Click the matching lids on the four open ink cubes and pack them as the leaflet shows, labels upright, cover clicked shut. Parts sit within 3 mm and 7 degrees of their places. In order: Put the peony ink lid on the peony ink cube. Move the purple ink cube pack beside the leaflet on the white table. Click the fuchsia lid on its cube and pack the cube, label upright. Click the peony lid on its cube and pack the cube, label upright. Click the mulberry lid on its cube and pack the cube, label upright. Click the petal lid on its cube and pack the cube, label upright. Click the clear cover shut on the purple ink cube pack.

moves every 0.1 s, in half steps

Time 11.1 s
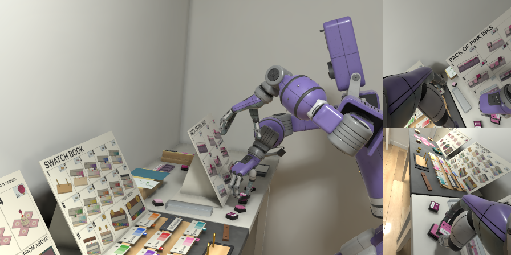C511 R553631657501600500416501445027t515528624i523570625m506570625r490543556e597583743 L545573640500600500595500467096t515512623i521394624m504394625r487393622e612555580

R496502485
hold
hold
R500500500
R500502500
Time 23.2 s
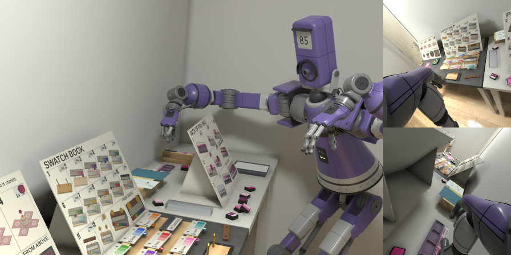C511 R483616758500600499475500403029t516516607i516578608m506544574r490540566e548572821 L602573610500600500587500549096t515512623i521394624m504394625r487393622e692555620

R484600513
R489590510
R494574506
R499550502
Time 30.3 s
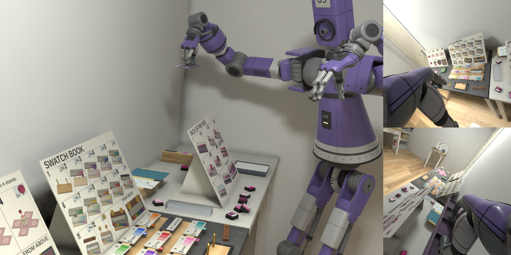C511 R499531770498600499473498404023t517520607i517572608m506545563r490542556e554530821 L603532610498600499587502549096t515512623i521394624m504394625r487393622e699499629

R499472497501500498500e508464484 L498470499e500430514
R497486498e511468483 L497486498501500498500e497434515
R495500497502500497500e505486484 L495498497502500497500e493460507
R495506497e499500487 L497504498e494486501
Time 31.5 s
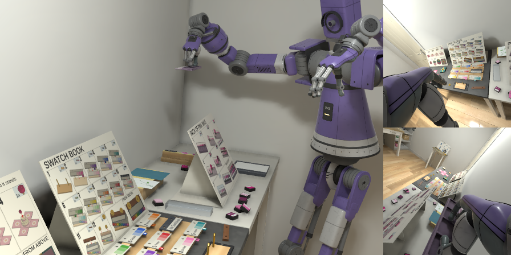C511 R501534767500600500473500404023t517520607i517572608m506545563r490542556e557528819 L602530610500600500587500549096t515512623i521394624m504394625r487393622e697486632

R554560454500498500500
R560568448500496500500
R561572447
R564574446498498499500
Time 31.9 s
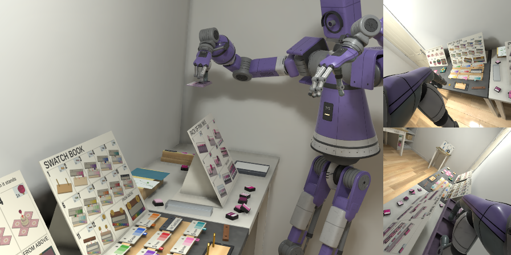C511 R515550755500600500475500403023t517520607i517572608m506545563r490542556e562535826 L602530610500600500587500549096t515512623i521394624m504394625r487393622e697486632

R564576446498498499500
R562576449498496499500
R563576455t499512497r500501500e517520514
R565580459500498500500e517518514
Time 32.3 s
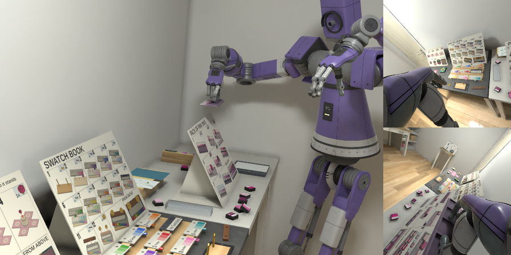C511 R529567744500600500477500403023t517520607i517572608m506545563r490543556e566541829 L602530610500600500587500549096t515512623i521394624m504394625r487393622e697486632

R565580466
R568580473
R570584481
R571584489
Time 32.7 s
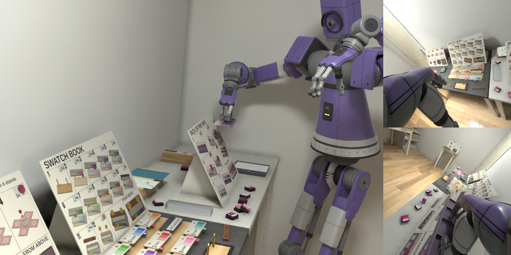C511 R544586739500600500477500403023t516520608i517571608m506545563r490543556e570546832 L602530610500600500587500549096t515512623i521394624m504394625r487393622e697486632

R572582496
R574582503
R572582511498502499500
R571584515
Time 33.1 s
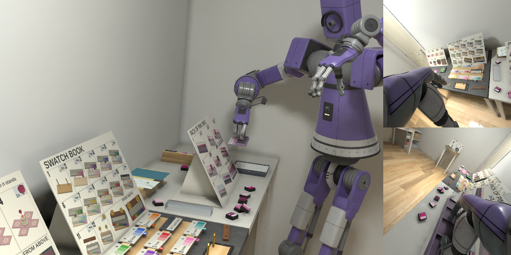C511 R560604740500600500477500403023t516520608i517571608m506545563r490543556e577549836 L602530610500600500587500549096t515512623i521394624m504394625r487393622e697486632

R568586516500502500500
R566590516500504500500
R558592517t501513496
R551594517499502502500
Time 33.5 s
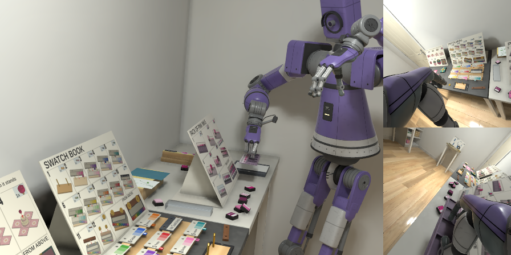C511 R573623744501600500475500403023t516520608i517571608m506545563r490543556e586556839 L602530610500600500587500549096t515512623i521394624m504394625r487393622e697486632

R536588514
R525582509
R512558503
R506534502
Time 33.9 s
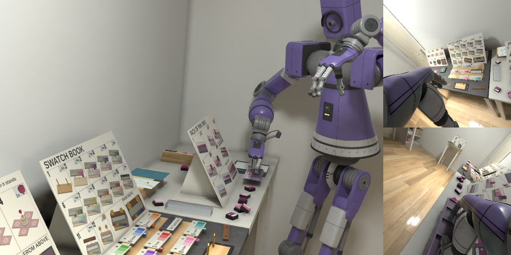C511 R578638745500600499474499403023t516520608i517571608m506545563r490543556e593563838 L602530610500600500587500549096t515512623i521394624m504394625r487393622e697486632

R502516501
hold
hold
hold
R498510499503506499500
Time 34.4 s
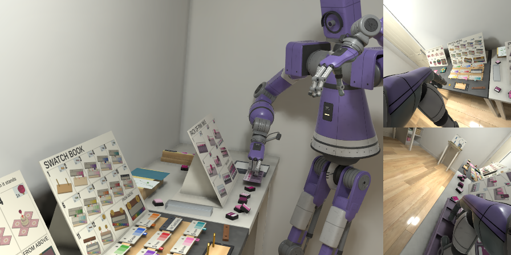C511 R578640745500600499474499403023t516520608i517571608m506545563r490543556e593564838 L602530610500600500587500549096t515512623i521394624m504394625r487393622e697486632

R498520499503510499500t502513496i501488495
R500522500500508500500
R498518499
R498512499
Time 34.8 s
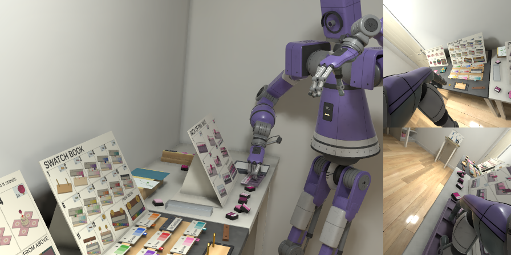C511 R578644745500600500469500405023t517520608i517571608m506545563r490543556e596567837 L602530610500600500587500549096t515512623i521394624m504394625r487393622e697486632

R500508500t501510497i502491497
R500504500t500503499i500497499
Rt500499500i500501500
Rt499498500
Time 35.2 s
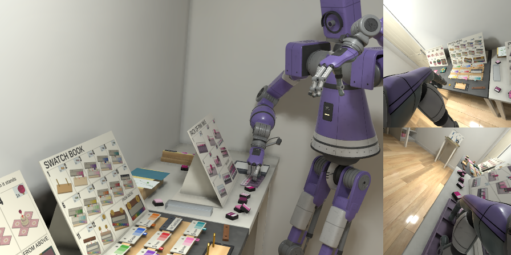C511 R578645745500600500469500405023t517520607i517572608m506545563r490543556e596568836 L602530610500600500587500549096t515512623i521394624m504394625r487393622e697486632

Rt500497500i500503500
Rt499496500i499505500m500499503r500499502
Rt499498500m500500506r500498506
Rt499499499m500500506r500497507
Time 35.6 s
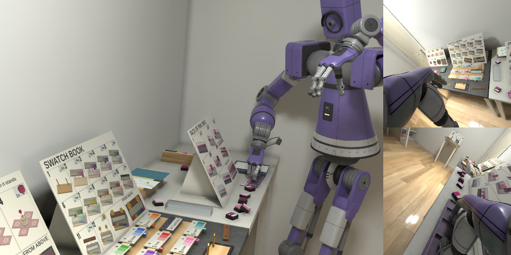C511 R578645745500600500469500405028t517517607i516575608m506544564r490543557e596568836 L602530610500600500587500549096t515512623i521394624m504394625r487393622e697486632

R500498500m500500506r500498506
R500490500m500499505r500499504
R500480500500498500500m500499504r500500503
R497470493500494500500m500500503
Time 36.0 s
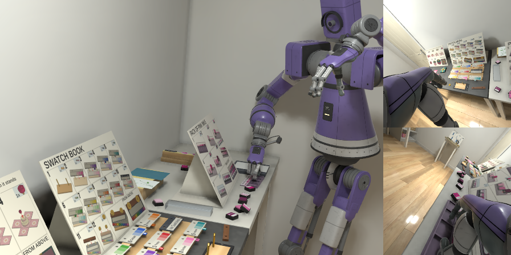C511 R578643745500600500470500405029t516516607i516577608m506543573r490540565e595567837 L602530610500600500587500549096t515512623i521394624m504394625r487393622e697486632

R495462485500488500500
R490460472500476500500
R488464464500468500500
R488478471500474500500
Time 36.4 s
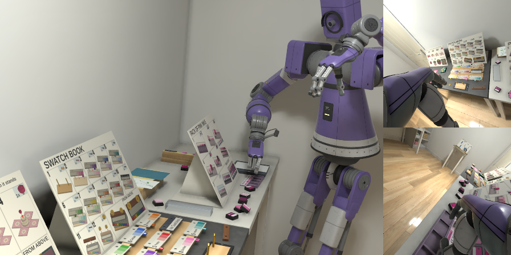C511 R576635740500600500485500401029t516516607i516577608m506544574r490540566e587564834 L602530610500600500587500549096t515512623i521394624m504394625r487393622e697486632

R493492481500484500500
R498498492
R499498497498498499500
hold
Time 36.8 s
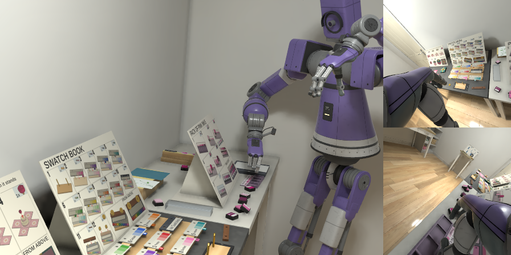C511 R575634737500600500493500400029t516516607i516577608m506544574r490540566e584564832 L602530610500600500587500549096t515512623i521394624m504394625r487393622e697486632

hold
hold
Rt501499504i500503505m500500504
Rt503492512i501512514m499505523
Rt500482516i503522516m498522542
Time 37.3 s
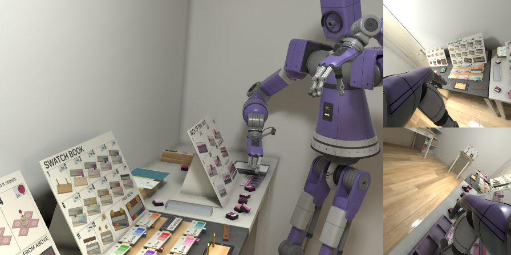C511 R575634737500600499493499400033t517514611i516581614m507543581r490540566e584564832 L602530610500600500587500549096t515512623i521394624m504394625r487393622e697486632

Rt497475512i505524510m496554545
Rt499480505i505513503m499551528
Rt500489500i505504500m502537508
Rt500496499i504502500m503519500
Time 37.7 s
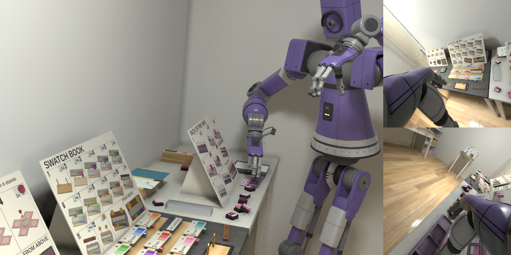C511 R575634737500600499493499400095t516490623i521603625m504597625r490540566e584564832 L602530610500600500587500549096t515512623i521394624m504394625r487393622e697486632

hold
hold
hold
hold
Rt500502501i500497501m500499500
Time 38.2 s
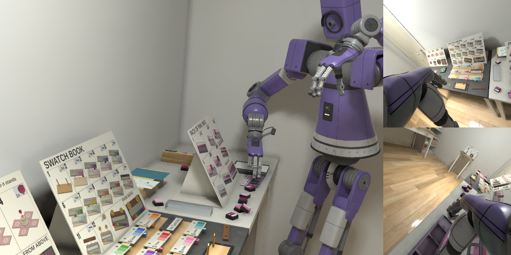C511 R575634737500600499493499400096t515488623i524606624m506606625r490540566e584564832 L602530610500600500587500549096t515512623i521394624m504394625r487393622e697486632

R499500497503498499500t500512502i500491501m500494500
R499500494t500517501i500486501m500488500
R498500492500494500500i500487500m500488500
R495500490500492500500t499510500i500489500m500488500
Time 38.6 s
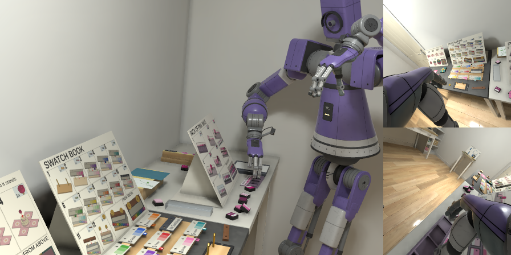C511 R575634736500600500496500400073t516505624i524591625m506594625r490540566e584564831 L602530610500600500587500549096t515512623i521394624m504394625r487393622e697486632

R494500484500488500500t499510500i500488500m500488500
R493498478500486500500i500488500m500488500
R489498476500482500500i500495500m500488500
R489500474500480500500t500504500i500496500m500495500
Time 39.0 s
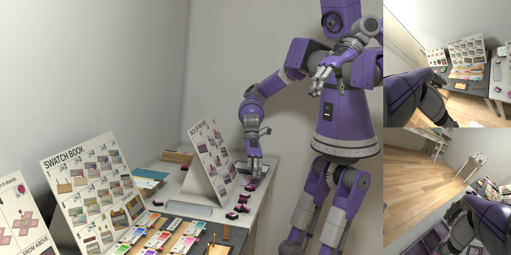C511 R573634731500600501508501400052t515513624i524580625m506580625r490540566e580565826 L602530610500600500587500549096t515512623i521394624m504394625r487393622e697486632

R490502472500476500500m500496500
R488502471500474500500t500499500i500499500m500499500
R488502471500472500500t501504499i499497499m500496499
R488504471500472500500t500501500i500499500m500499500
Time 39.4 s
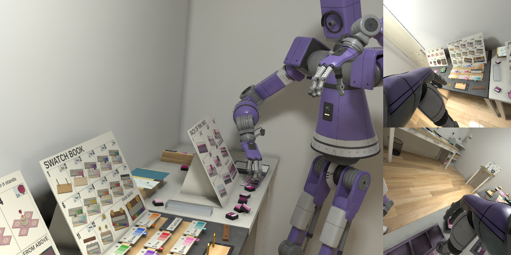C511 R571634725500600501527501404046t515516624i524577625m506577625r490540566e575567819 L602530610500600500587500549096t515512623i521394624m504394625r487393622e697486632

R489504469500472500500t501506500i500497500m500497500
R490504467500470500500t500500501i500501500m500501500
R492502468500470500500i500501500
R492500471500474500500t500498500
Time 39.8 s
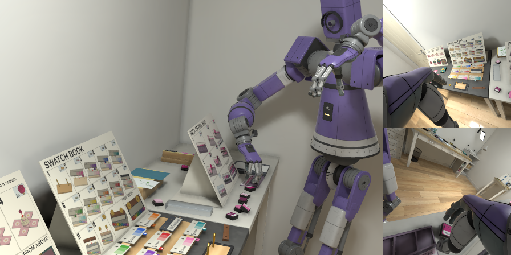C511 R569635718500600500548501412045t515517625i524577625m506577625r490540566e570569809 L602530610500600500587500549096t515512623i521394624m504394625r487393622e697486632

R495502475500478500500
R495504478500482500500
R498506482500486500500
R497506486500490500500
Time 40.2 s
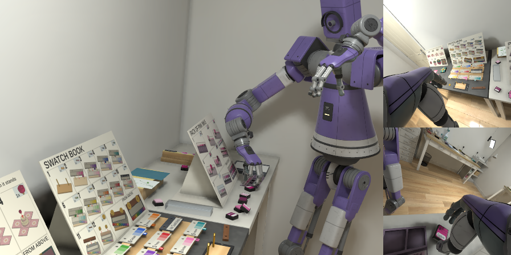C511 R568636714500600500558500419046t515516625i524577625m506577625r490540566e568570801 L602530610500600500587500549096t515512623i521394624m504394625r487393622e697486632

R498506492500492500500
R499504497
R500502500
hold
hold
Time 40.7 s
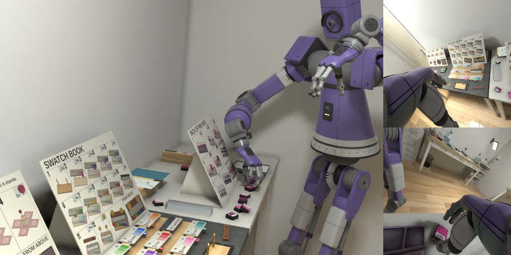C511 R568637713500600500561500420046t515516625i524577625m506577625r490540566e568571799 L602530610500600500587500549096t515512623i521394624m504394625r487393622e697486632

R500512500t500503500i500499500
R500524500t500509499i500496500m500497500r500500499
R500526500t500504500m500496500r500500501
R500522500t500509498i500495499m500495499r500500499
